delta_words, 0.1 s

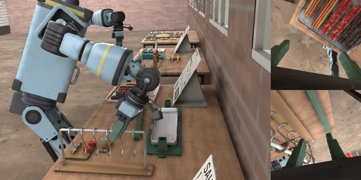R -75 401 846, -51 86 -1, -29 -18 -94, 45. L -116 301 1929, -1 100 2, 20 2 -98, 110. Base. Camera 576, -1 29 96, 100 4 0

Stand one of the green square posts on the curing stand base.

R left 4 down 44 near 26 tipaway 6 ccw 7 tipleft 2 L right 0 B500500500
